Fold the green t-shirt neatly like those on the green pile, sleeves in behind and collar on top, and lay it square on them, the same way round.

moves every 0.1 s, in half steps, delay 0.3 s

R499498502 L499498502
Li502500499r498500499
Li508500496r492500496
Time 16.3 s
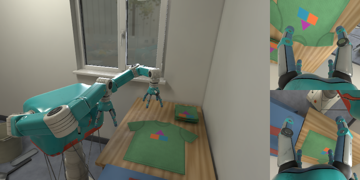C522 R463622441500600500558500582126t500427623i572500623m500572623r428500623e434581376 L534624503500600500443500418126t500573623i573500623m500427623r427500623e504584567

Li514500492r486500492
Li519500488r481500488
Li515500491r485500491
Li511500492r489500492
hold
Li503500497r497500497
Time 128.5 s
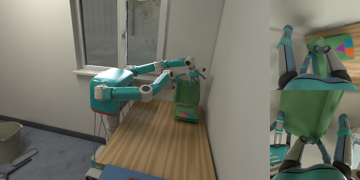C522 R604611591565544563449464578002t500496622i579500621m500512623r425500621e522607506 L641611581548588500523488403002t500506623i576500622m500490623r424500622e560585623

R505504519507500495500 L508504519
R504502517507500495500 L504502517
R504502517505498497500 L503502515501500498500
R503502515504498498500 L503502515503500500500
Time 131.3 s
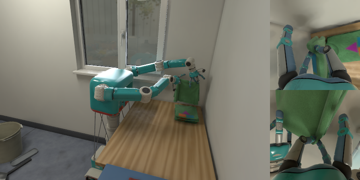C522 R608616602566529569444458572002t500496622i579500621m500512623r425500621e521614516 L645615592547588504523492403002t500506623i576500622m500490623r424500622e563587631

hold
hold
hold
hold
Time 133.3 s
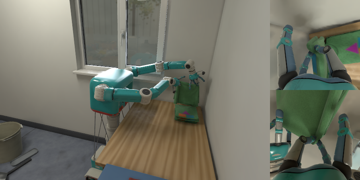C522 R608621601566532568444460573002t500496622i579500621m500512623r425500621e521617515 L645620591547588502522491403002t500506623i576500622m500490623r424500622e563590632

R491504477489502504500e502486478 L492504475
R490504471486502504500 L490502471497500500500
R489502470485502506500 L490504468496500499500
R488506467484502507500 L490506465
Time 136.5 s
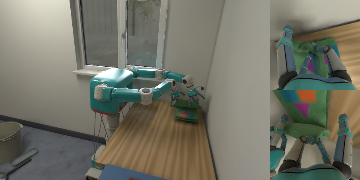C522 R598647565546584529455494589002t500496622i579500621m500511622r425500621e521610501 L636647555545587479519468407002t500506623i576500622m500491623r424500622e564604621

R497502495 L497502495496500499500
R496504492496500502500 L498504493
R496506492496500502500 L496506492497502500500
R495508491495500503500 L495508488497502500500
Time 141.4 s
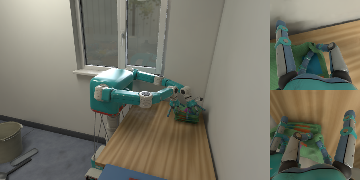C522 R592665544529595508456506590017t500484622i589500615m500514621r411500614e520614495 L630664534541581457516448416013t500513621i587500616m500487620r411500614e561618611

R492492494i503500498r497500497 L496492492i502500498m500498501r496500497
R492492491t500500501i503500498r497500498 L497490495t500505501i508500494m500496502r491500493
R491490492m500501501 L497490495
R490486497t500497501i503500498m500504501 L497486495m500497501r494500495
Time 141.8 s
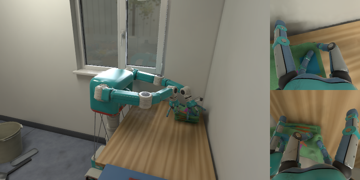C522 R591664542529595508456506590019t500483622i591500612m500515622r408500613e520613492 L630663531541580457515447416017t500515622i588500615m500484622r412500615e560617609

R487482500r497500497 L495482496
R485478503t500498500 L497476497501498498500
R479474506r498500498 L497472497
R476472507m500501500 L495470496
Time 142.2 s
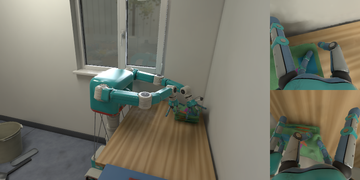C522 R589661541529595508457506590024t500481623i595500610m500518623r406500610e519612489 L629661530541580457515447416025t500519623i596500609m500481623r404500609e559616607

R476472507499500502500 L497472497503500500500
R476474507 L498472499
R476478504500500503500 L498472499503500500500
R473480501 L499474504503498500500
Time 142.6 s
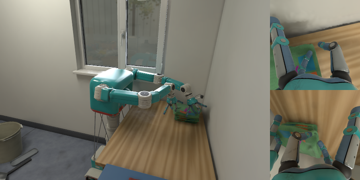C522 R585657542529595508457506590025t500480623i596500609m500519623r404500609e518610487 L629656529542580458516448416026t500520623i596500609m500480623r404500608e559613607

R473480501499502502500 L499474504503498500500
R470480501500502503500 L501474508504498498500
R469480500499502504500e493482486 L498476512
R467482499499502504500 L500474513504498498500
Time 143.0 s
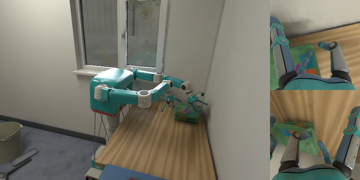C522 R580653542528596508457505590026t500480623i596500608m500520623r404500608e517608484 L629651529543581460516450415026t500520623i596500609m500480623r404500608e558610605

R464484499499502504500 L499474514504498498500
R463486495499504504500 L499476514504498498500
R463484495501504506500 L502478517505500497500
R464484493501504506500 L500480518507500498500
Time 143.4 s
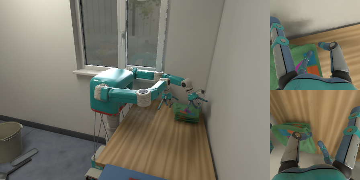C522 R572649542525597507458505591026t500480623i596500608m500520623r404500608e516604481 L629645532544582464517453414026t500520623i596500609m500480623r404500608e559606607

R466486490499504504500 L499480517506498499500
R466486488499504504500 L500480516504498498500
R467486486501504506500 L502482517504498498500
R467488483501506506500 L502484517504500498500
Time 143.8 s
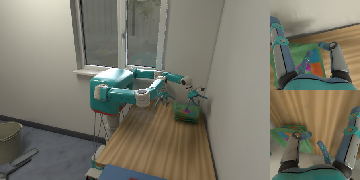C522 R565646541522597506461503592026t500480623i596500608m500520623r404500608e514603478 L630642536545583467517456412026t500520623i596500609m500480623r404500608e560604609

R465488479499506504500 L500486516504500498500
R464488478499506504500 L502488517504498498500
R462488477501508506500 L503486518506498499500
R463488472501510506500 L500486518506500499500
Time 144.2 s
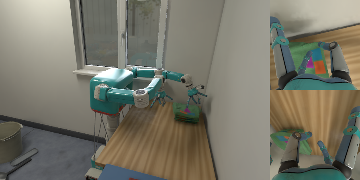C522 R558644537519598505464502593026t500480623i596500608m500520623r404500608e512602473 L630639539547583470517458411026t500520623i596500609m500480623r404500608e561602612

R462488471499510507500 L500488518504500498500
R460488470498510506500 L503488521504500498500
R458490466499512504500 L505486519507500498500
R458490463501514506500 L503486518
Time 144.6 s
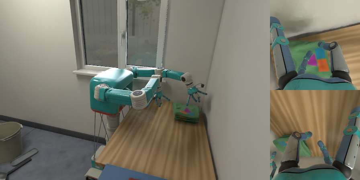C522 R550642531515599504471500596026t500480623i596500608m500520623r404500608e508601467 L631637543548584474517462409026t500520623i596500609m500480623r404500608e561600614

R457490462499514507500 L502488520504498498500e505504512
R456490459499514507500e464488465 L505490522504498498500e505502509
R455490457499514507500 L505492522506500499500
R454490455501516506500 L503488521506500499500
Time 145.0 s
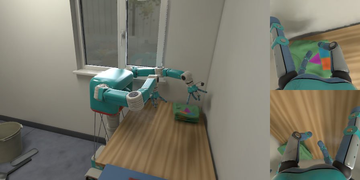C522 R541640523512599503480500598026t500480623i596500608m500520623r404500608e503600460 L632634547549584477517465408026t500520623i596500609m500480623r404500608e562598616

R454492452501516506500 L504490524506500499500
R454492449499516507500 L507492524505500497500
R452492448498518509500 L505494522505500497500
R452492445499518507500 L505496525506498499500
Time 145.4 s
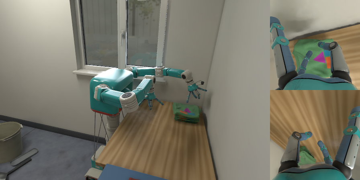C522 R530638512507600501493499600026t500480623i596500608m500520623r404500608e491597449 L634633553550585481517469406026t500520623i596500609m500480623r404500608e563598619

R453494443499518507500 L507496526506498499500
R463496457498514506500 L503494518
R483496480500508503500 L501496508
hold
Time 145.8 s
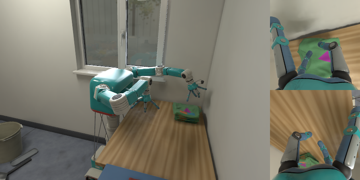C522 R521638501502600500505499600026t500480623i596500608m500520623r404500608e482597443 L635632558551585485518473405026t500520623i596500609m500480623r404500608e563597622

hold
R499498502 L497496500
hold
hold
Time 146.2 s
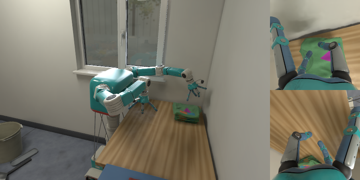C522 R518637496500600501511499599026t500480623i596500608m500520623r404500608e475596439 L636632559551585486517473405026t500520623i596500609m500480623r404500608e563597623

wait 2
R499498502
hold
R500498500
hold
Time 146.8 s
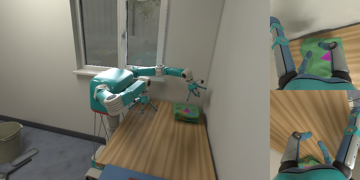C522 R518637497500600500511500599026t500480623i596500608m500520623r404500608e475596440 L636632559551585485517473405026t500520623i596500609m500480623r404500608e563597623

hold
B499500500
B490500500
B476500500
B466500500
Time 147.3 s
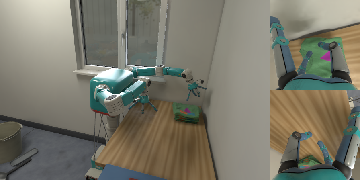C522 R518637497500600500511500599026t500480623i596500608m500520623r404500608e475596440 L636632559551585485517473405026t500520623i596500609m500480623r404500608e563597623

B465500500
B474500500
B488500499
L507504498502500501500 B496500492
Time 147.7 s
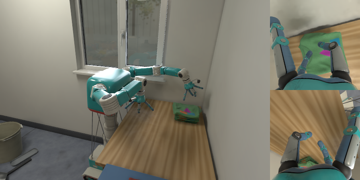C522 R507637501500600500510500599026t500480623i596500608m500520623r404500608e463596444 L624632563551585485517473405026t500520623i596500609m500480623r404500608e551597628

B499500481
L493494499 B500500468
R493496499 B500498457
L498498499 B500497448
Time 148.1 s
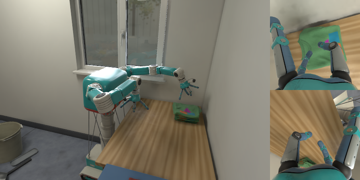C522 R503638501500600500511500599026t500480623i596500608m500520623r404500608e459596445 L621633563551585485517474405026t500520623i596500609m500480623r404500608e549597627

L500498497 B501496439
L497498497500502500500 B501494433
R497498500 B500491431
L500498500 B500488429
